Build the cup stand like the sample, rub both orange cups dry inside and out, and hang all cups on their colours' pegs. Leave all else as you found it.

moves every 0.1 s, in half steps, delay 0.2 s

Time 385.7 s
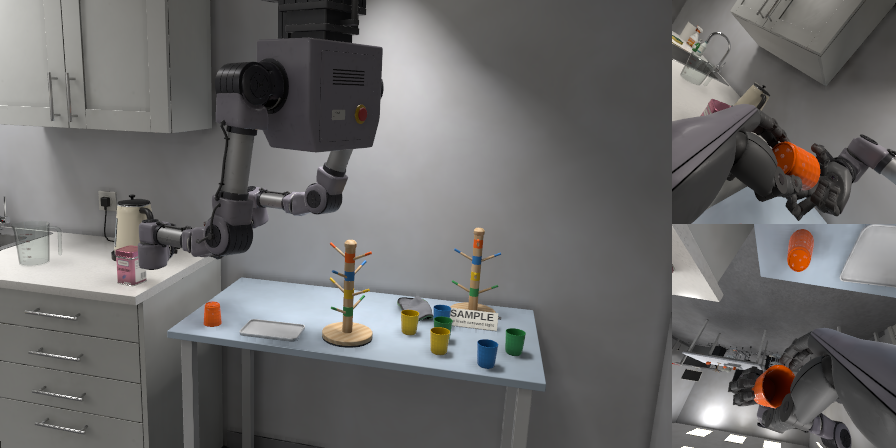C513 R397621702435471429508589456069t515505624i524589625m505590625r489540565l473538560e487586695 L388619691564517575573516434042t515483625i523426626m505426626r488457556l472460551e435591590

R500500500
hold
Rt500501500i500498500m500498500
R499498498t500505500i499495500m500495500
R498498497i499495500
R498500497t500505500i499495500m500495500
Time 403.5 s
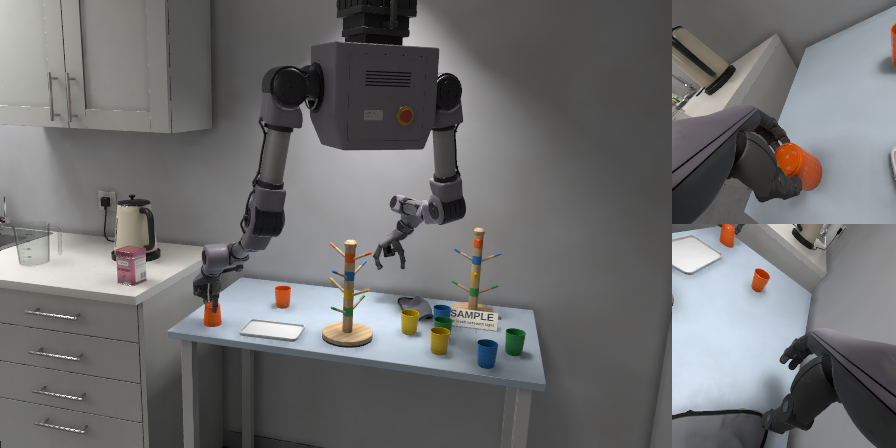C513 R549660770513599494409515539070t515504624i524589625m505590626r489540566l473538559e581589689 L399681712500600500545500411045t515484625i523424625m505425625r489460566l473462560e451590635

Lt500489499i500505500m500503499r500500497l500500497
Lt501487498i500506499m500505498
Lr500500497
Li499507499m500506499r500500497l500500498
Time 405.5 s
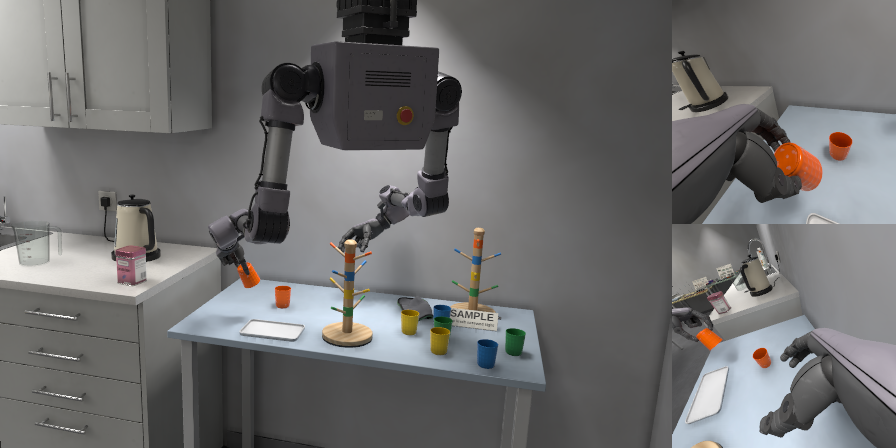C513 R511641762455559433427517566080t515499624i525594625m505594626r489540566l473538559e570586704 L428647720542585531543511411042t515483624i523425625m505426625r488458556l472460551e456589615

R448472472448516527500 L577442519530506466500
R449470469447514525500 L577442516530506466500
R450468468447512525500 L576440517530504466500
R447466466446512523500 L573436517532502465500
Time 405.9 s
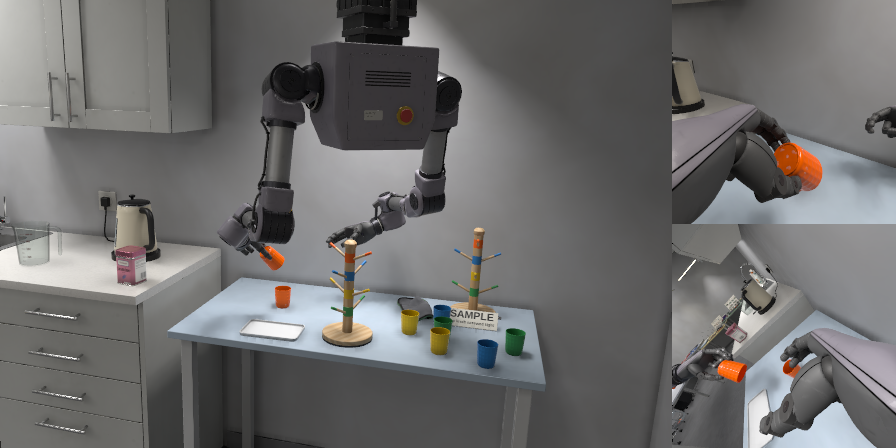C513 R499634756439522424430529565080t515499624i525594625m505594626r489540566l473538559e567586705 L445634724562565545543520412042t515483624i523425625m505426625r488458556l472460551e460588611

R445466464446510523500 L569434517533500467500
R448466464451508520500 L556440513530500469500
R459470470460504516500 L545450511524500475500
R471478478473502513500 L532464508517498482500
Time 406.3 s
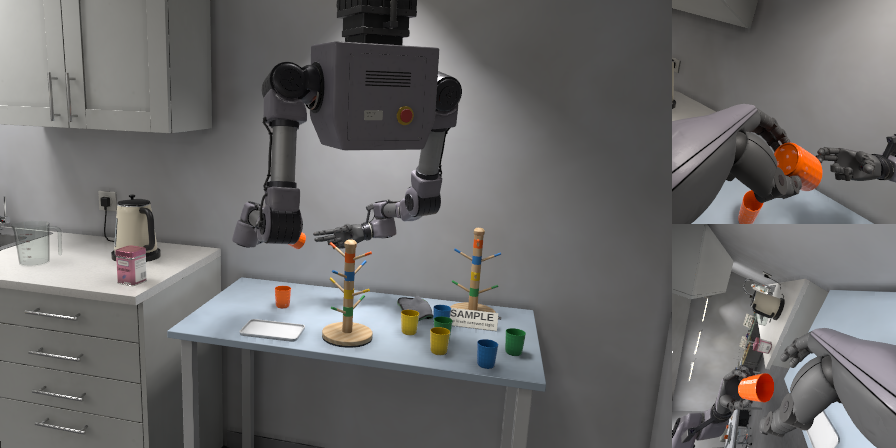C513 R488625749433483428429541557080t515499624i525594625m505594626r489540566l473538559e563587701 L459620728574538556548528417042t515483624i523425625m505426625r488458556l472460551e465588609

R481486486482502509500 L522476507511498488500
R491494494 L510488505507500493500
R495496496496500501500 L504496502
hold
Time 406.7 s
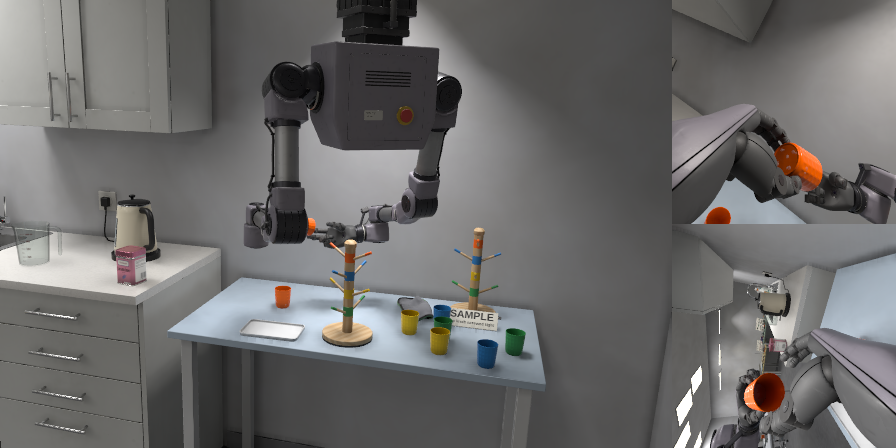C513 R484621745433469432427544552080t515499624i525594625m505594626r489540566l473538559e561588698 L465614729576526559552531420042t515483624i523425625m505426625r488458556l472460551e467588609

R500500500500500500500
L500500500
hold
R499500498t500502500i500498500m500499500
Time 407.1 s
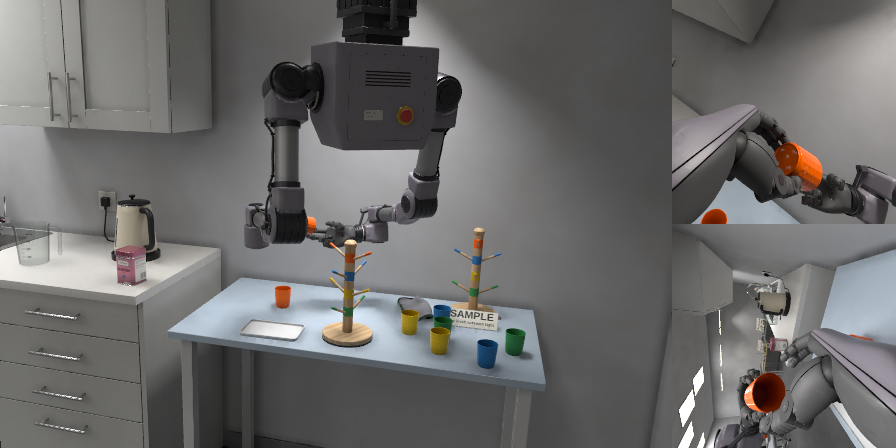C513 R483621745434468432427544551080t515499624i525594625m505594626r489540566l473538559e561588698 L465614730576525559552531420042t515483624i523425625m505426625r488458556l472460551e467588609

R491496489500502500500t500505500i500495500m500495500
R480490480498504501500
R473486473497506499500t500502500i500499500m500499500
R473486473t500507500i500496500m500497499r500500499
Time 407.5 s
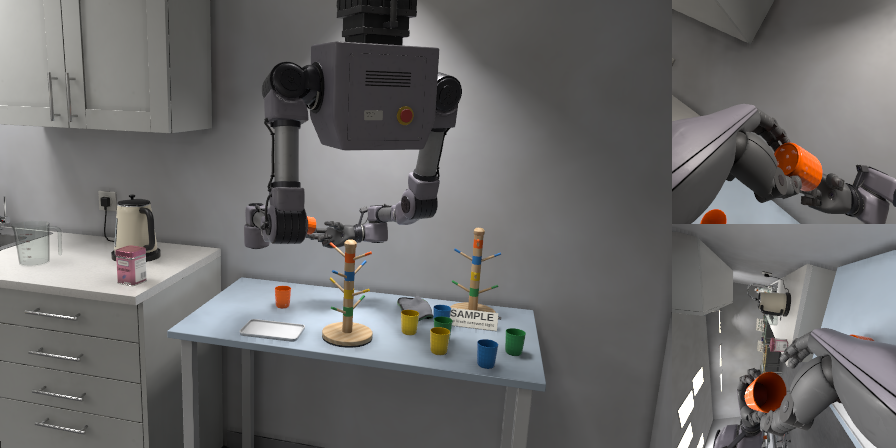C513 R481620744433468433427544552073t515503624i524590625m505591626r489540566l473538559e560589695 L465614730576525559552531420042t515483624i523425625m505426625r488458556l472460551e467588609

R479488478t500501500i500499500m500499500r500499500
R484492487500502500500
Ri500501500r500500501
Ri500501500
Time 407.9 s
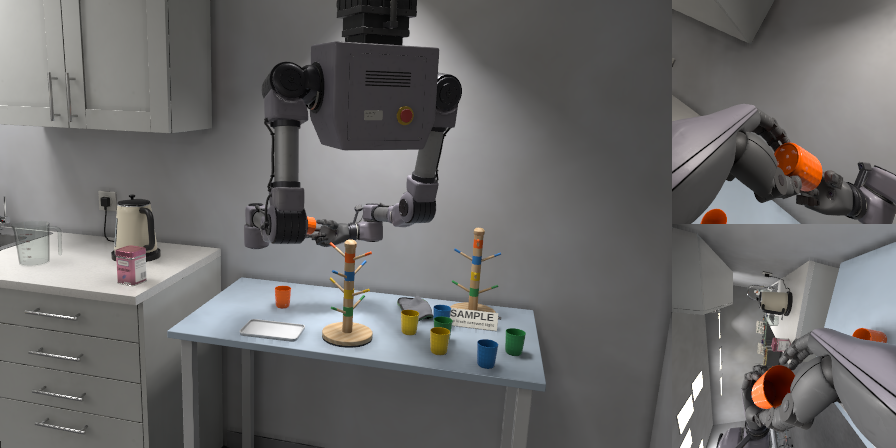C513 R477618739431468435429545553068t515506624i524588625m505589625r489540566l473538559e558590688 L465614730576525559552532420042t515483624i523425625m505426625r488458556l472460551e467588609

R500500500
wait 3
R499500498t500503500i500496500m500497500
Rt500505500i499495500m500495500
R498498497i500495500
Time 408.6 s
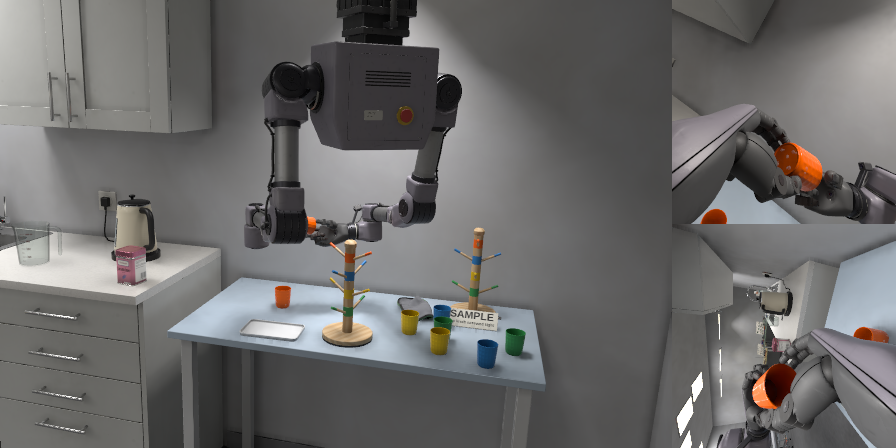C513 R476618739431468435429545554069t515505624i524588625m505589626r489540566l473538559e558590687 L465614730576525559552531420042t515483624i523425625m505426625r488458556l472460551e467588609

R496498498t500505500i500495500m500495500
Rt500504500i500495500m500495500
Rt500504500i500495500m500495500
Rt500504500i500495500m500495500
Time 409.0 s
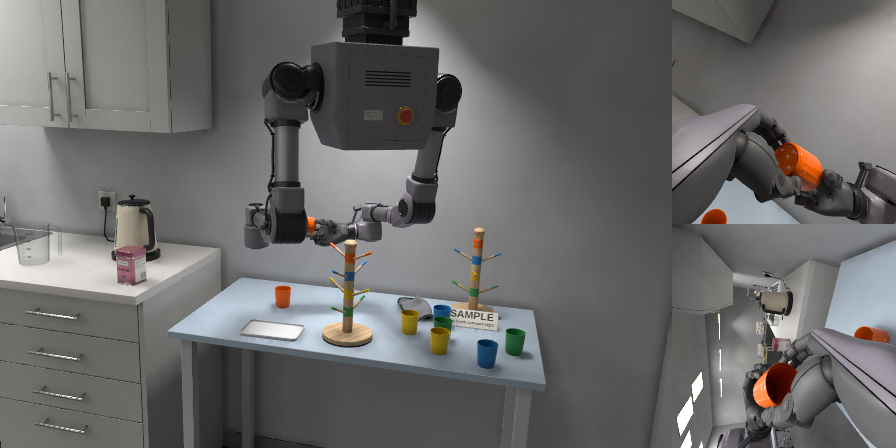C513 R476617738431468436429545554058t515510624i524583625m505583626r489540566l473538559e557590687 L465614730576525559552531420042t515483624i523425625m505426625r488458556l472460551e467588609

Rt500499500i500495500m500495500
Rt500505500i500498500m500497499
Rt501516498i500494499m500493498r500500497l500500498
Rt502527496i499490499m500490497
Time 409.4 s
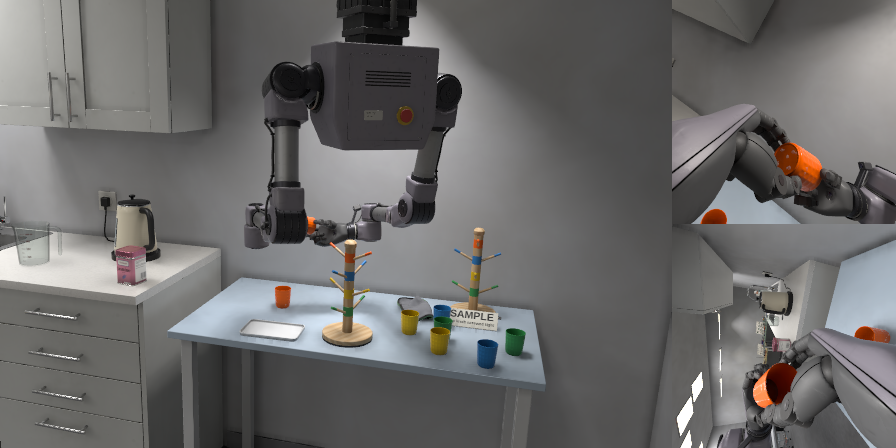C513 R476617738431468436429545554053t515511624i523579625m505579626r489540566l473538559e557590687 L465614730576525559552531420042t515483624i523425625m505426625r488458556l472460551e467588609

Rt502527495i499488498m500488497r500500497l500500497
Rt502527495i499486498m500486497r500500497
Ri499485498r500500497l500500498
Rl500500498
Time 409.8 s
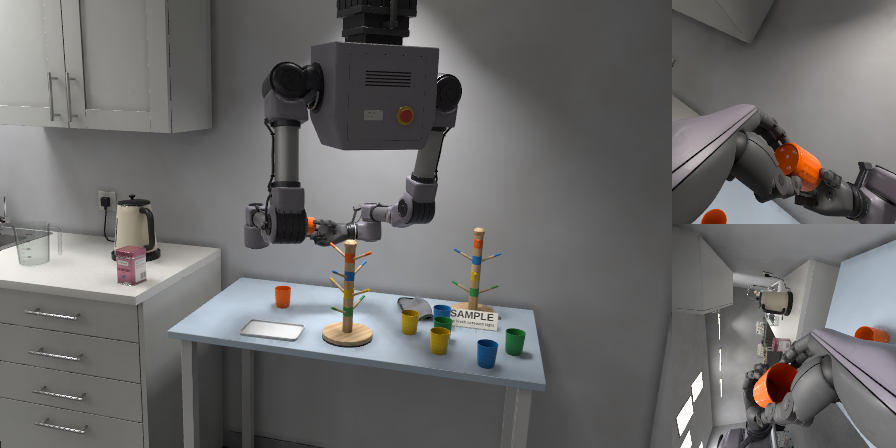C513 R476617738431468436429545554050t515514624i523579625m505579625r489540563l473538557e557590687 L465614730576525559552531420042t515483624i523425625m505426625r488458556l472460551e467588609

Ri499486498r500500497l500500498 Lt501491499i500505499m500504498r500499500l500499500
Lt500497500i500502500m500502500l500499500
Rm500486496r500501497l500501498 Lt500501500i500499500m500499500r500501500l500501500
Lr500501500l500501500
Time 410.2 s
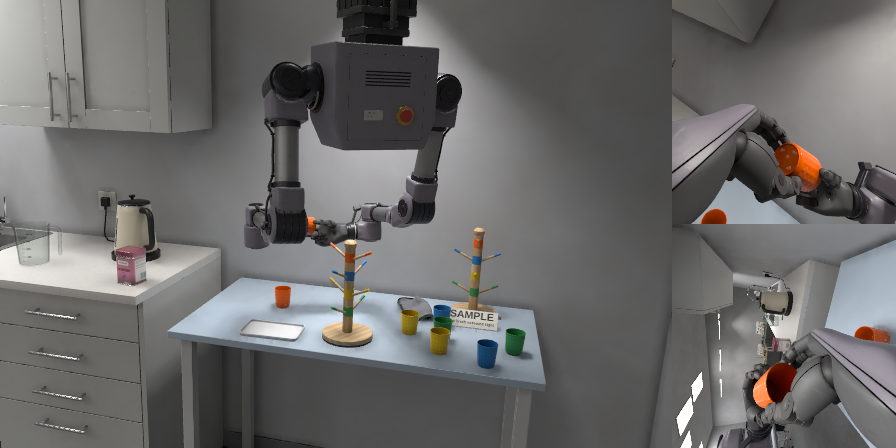C513 R476617738431468436429545554049t515514624i523578625m505579626r489540559l473538554e557590687 L465614730576525559552532420043t515483624i523425625m505426625r488457556l472460551e467588609

Li500499500m500499500
Rt502527494r500501498l500501498 Lt500501500i500499500m500499500
Lt500503500i500497500m500497500
Lt500507500i501493500m500492500r500501503l500501502
Lt500509500i501490500m500489500r500501505l500501504
Lt500510500i501489500m500488500r500501507l501502505
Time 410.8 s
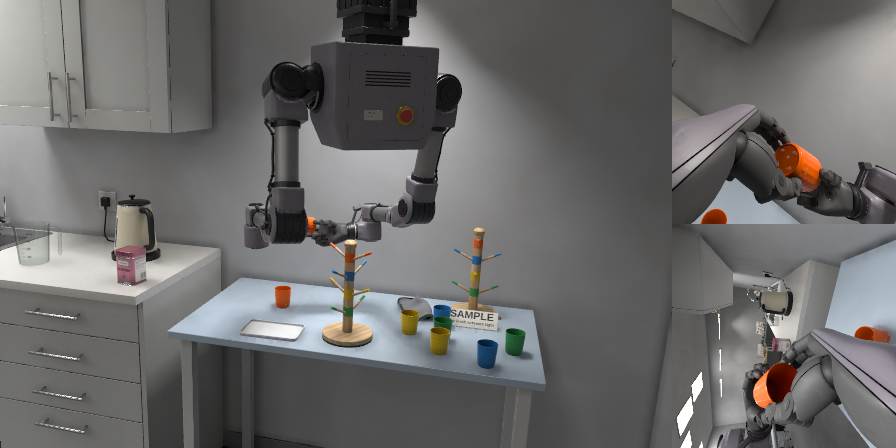C513 R476617738431468436429545554049t514514624i523578625m505579625r488542556l472539551e557590687 L465614730576525559552531420049t515487624i523422625m505423625r488458556l472461551e467588609

Lt500506500r500501506l500501505
Lr500500505l500500505
Lr500500503l500500503
Ll500500502
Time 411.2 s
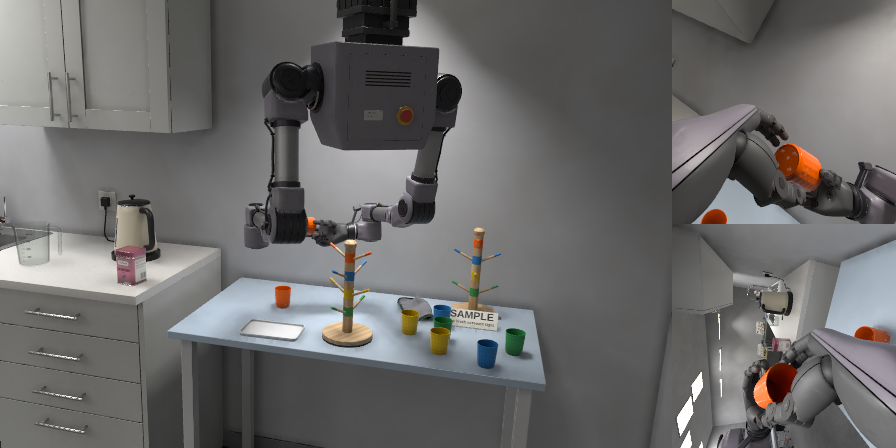C513 R476617738431468436429545554049t514514624i523578625m505579625r488542556l472539551e557590687 L465614730576525559552531420071t515496624i524410626m505410625r489460564l473463557e467588609

R501500502 L499500498
R505500504 L488496489498500501500
R512500507502500499500 L474494479497500502500
R514496510507498496500 L459498462489502505500
